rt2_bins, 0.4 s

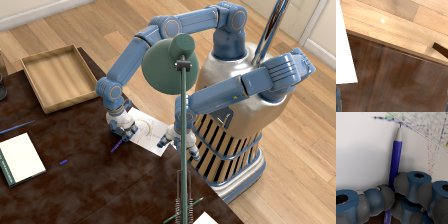R 617 -74 16, -13 31 -94, -37 87 34, 0, tips 0 -9 108, 15 11 112, -16 9 112. L 510 113 56, -3 6 -100, -39 92 7, 115, tips 0 72 116, 15 -71 118, -15 -71 118. Camera 1138 578 1175, -48 -42 -77, -76 63 13

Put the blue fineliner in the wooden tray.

0 128 128 134 128 128 128 255 128 128 128 128 128 128 128 128 128 128 128 128 128 128 128 0 128 128 128 128 128 128 128 128 128
